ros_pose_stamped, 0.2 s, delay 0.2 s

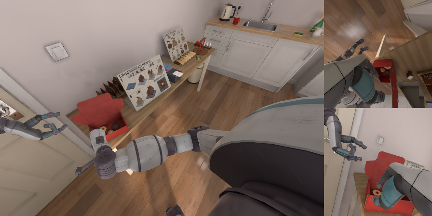R 606 75 879, 56 18 -81, 81 -31 50, 13, tips 21 35 153, 23 82 155, 9 55 93. L 735 179 995, 11 -98 -14, 46 -8 88, 31, tips 21 -22 154, 22 -93 154, 8 -54 92. Base. Camera 136 -46 1507, 53 -38 -76, -58 -81 0
right_pose: {position: {x: 0.6057, y: 0.0753, z: 0.8785}, orientation: {x: 0.754, y: 0.579, z: 0.291, w: 0.105}}
right_gripper: {position: 0.0134}
right_thumb: {thumb_x: 0.0210, thumb_y: 0.0346, thumb_z: 0.1531}
right_index: {index_x: 0.0231, index_y: 0.0820, index_z: 0.1551}
right_middle: {middle_x: 0.0089, middle_y: 0.0548, middle_z: 0.0932}
left_pose: {position: {x: 0.7347, y: 0.1791, z: 0.9948}, orientation: {x: 0.725, y: 0.215, z: -0.116, w: 0.643}}
left_gripper: {position: 0.0311}
left_thumb: {thumb_x: 0.0212, thumb_y: -0.0223, thumb_z: 0.1536}
left_index: {index_x: 0.0220, index_y: -0.0931, index_z: 0.1545}
left_middle: {middle_x: 0.0083, middle_y: -0.0543, middle_z: 0.0924}
base: {forward: 0.0000, left: 0.0000, turn_left: 0.000}

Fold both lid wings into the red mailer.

right_pose: {position: {x: 0.6070, y: 0.0713, z: 0.8729}, orientation: {x: 0.745, y: 0.588, z: 0.294, w: 0.113}}
right_gripper: {position: 0.0133}
right_thumb: {thumb_x: 0.0212, thumb_y: 0.0346, thumb_z: 0.1531}
right_index: {index_x: 0.0230, index_y: 0.0822, index_z: 0.1551}
right_middle: {middle_x: 0.0089, middle_y: 0.0547, middle_z: 0.0933}
left_pose: {position: {x: 0.7588, y: 0.1596, z: 0.9899}, orientation: {x: 0.724, y: 0.247, z: -0.149, w: 0.627}}
left_gripper: {position: 0.0308}
left_thumb: {thumb_x: 0.0214, thumb_y: -0.0228, thumb_z: 0.1534}
left_index: {index_x: 0.0219, index_y: -0.0932, index_z: 0.1544}
left_middle: {middle_x: 0.0087, middle_y: -0.0543, middle_z: 0.0927}
base: {forward: 0.0001, left: -0.0001, turn_left: 0.000}
